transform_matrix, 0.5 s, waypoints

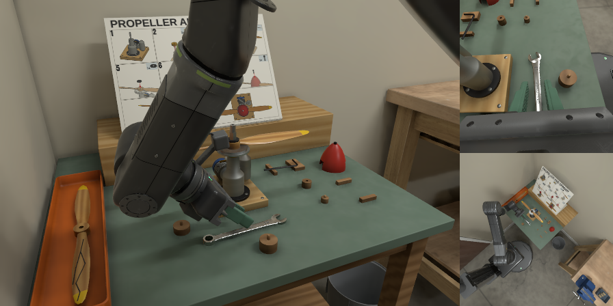R 478 219 38, 5 -71 -71, -100 -6 0, 26. Base. Camera 17 411 396, 85 -32 -42, -35 -94 -1
matrix: 0.043 -0.998 0.046 0.478 -0.704 -0.063 -0.707 0.219 0.709 -0.002 -0.705 0.038; gripper: 0.026
base: 0.000 0.000 0.000

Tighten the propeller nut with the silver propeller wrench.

matrix: 0.032 -0.998 0.045 0.477 -0.707 -0.054 -0.705 0.214 0.706 -0.009 -0.708 0.015
